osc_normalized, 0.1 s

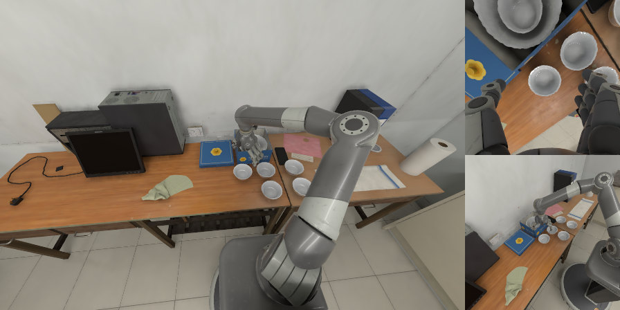R 624 16 933, 9 -8 -99, -71 -70 0, 145, tips 0 -85 176, 30 84 178, 0 83 178, -30 83 178. Base. Head -5 48. Camera 18 150 1602, 67 -6 -74, -9 -100 0

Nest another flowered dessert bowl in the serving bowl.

[-0.075, 0.030, -0.086, -0.003, -0.014, -0.001, -0.91, 0.000, 0.000, 0.000, 0.000, 0.000, 0.000, 0.000, 0.000, 0.000, 0.000, 0.000, 0.000, 0.000, 0.000, 0.000, 0.000, 0.000]
